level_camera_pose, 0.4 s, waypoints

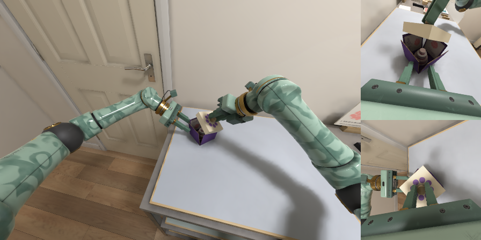R 133 310 356, -44 76 48, 87 49 1, 21. L 36 380 380, 82 52 -24, -29 0 -96, 38. Base. Camera 447, 0 67 74, 100 0 0
R533577339456576548587549501021 L509595345582552476471500404038 B500500500

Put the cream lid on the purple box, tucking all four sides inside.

R532577339457577548587549501015
